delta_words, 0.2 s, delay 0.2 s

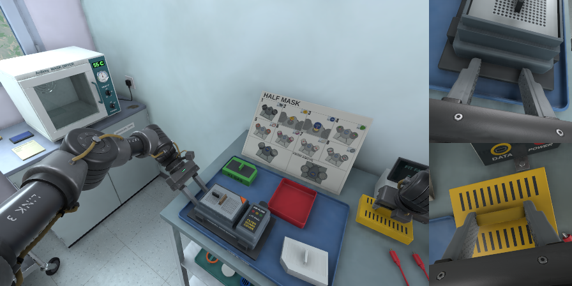R 518 541 377, 28 87 40, 82 0 -57, 57. L -48 590 470, 64 64 -44, -57 0 -82, 49. Base. Camera 1478, 0 61 79, 100 0 0

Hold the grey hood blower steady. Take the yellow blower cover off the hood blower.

R down 25 away 3 close 10 L down 8 tipleft 1 B500500500
